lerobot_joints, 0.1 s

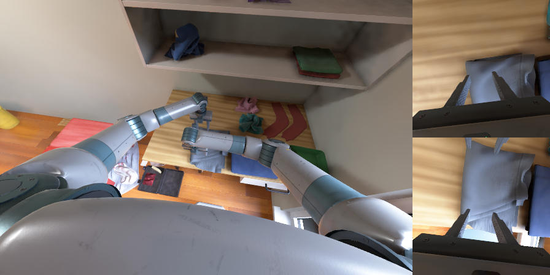R joints 48 -1 -89 88 37 -95 89, 474 113 884, 19 -9 -98, -1 -100 9, 62. L joints 49 22 -66 76 49 -81 48, 659 132 884, 9 -3 -100, 0 -100 3, 62. Torso joints 931. Base. Head 10 58. Camera 125 14 1642, 52 9 -85, 17 -98 0
{"right_j1.pos": 47.9, "right_j2.pos": -0.7, "right_j3.pos": -89.2, "right_j4.pos": 88.4, "right_j5.pos": 36.5, "right_j6.pos": -94.8, "right_j7.pos": 88.6, "right_grip.pos": 49, "left_j1.pos": 48.8, "left_j2.pos": 21.6, "left_j3.pos": -66.2, "left_j4.pos": 76.3, "left_j5.pos": 48.9, "left_j6.pos": -81.3, "left_j7.pos": 48.4, "left_grip.pos": 49, "t1.pos": 931.4, "forward.pos": 0.0, "left.pos": 0.0, "turn_left.pos": 0.0, "pan.pos": 10.0, "tilt.pos": 58.0}

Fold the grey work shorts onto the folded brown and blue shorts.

{"right_j1.pos": 48.5, "right_j2.pos": -7.0, "right_j3.pos": -89.4, "right_j4.pos": 79.0, "right_j5.pos": 37.4, "right_j6.pos": -92.9, "right_j7.pos": 87.1, "right_grip.pos": 49, "left_j1.pos": 48.3, "left_j2.pos": 24.0, "left_j3.pos": -64.0, "left_j4.pos": 73.7, "left_j5.pos": 53.3, "left_j6.pos": -78.6, "left_j7.pos": 42.4, "left_grip.pos": 49, "t1.pos": 931.3, "forward.pos": 0.1, "left.pos": 0.0, "turn_left.pos": 0.0, "pan.pos": 10.0, "tilt.pos": 58.0}
